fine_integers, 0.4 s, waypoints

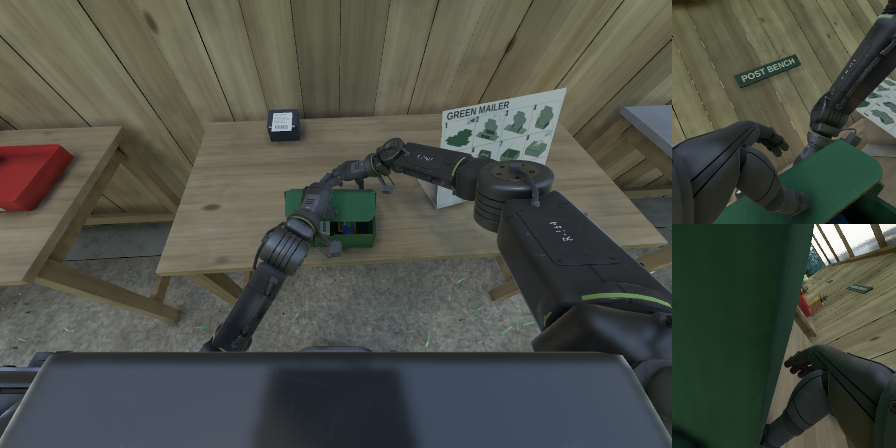R 625 -33 895, 22 16 -96, 5 98 17, 81, tips 13 -11 103, 18 89 104, 3 89 105, -11 90 102, -24 88 86. L 472 0 1031, 56 -40 -73, -77 8 -63, 55, tips 13 -6 104, 20 -73 105, 5 -74 105, -8 -34 55, -18 -33 50. Base. Head 0 58. Camera 123 0 1474, 53 0 -85, 0 -100 0
62468,-3265,89519,1046,29155,2420,8060,1277,-1051,10305,1790,8944,10389,339,8926,10549,-1075,9019,10208,-2357,8790,8573,47161,32,103073,-17147,21475,-10419,5508,1318,-561,10440,1996,-7302,10519,536,-7355,10529,-795,-3375,5549,-1786,-3253,5011,0,0,0,3,10106

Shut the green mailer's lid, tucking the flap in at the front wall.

62398,-3035,88945,1081,29122,2443,8060,1493,-638,10313,1785,8947,10388,343,8927,10552,-1072,9020,10210,-2321,8808,8585,47192,-81,103034,-17035,21576,-10450,5578,1172,-454,10518,2016,-7347,10500,533,-7369,10531,-800,-3383,5414,-1731,-3256,4945,16,9,2,-18,10101
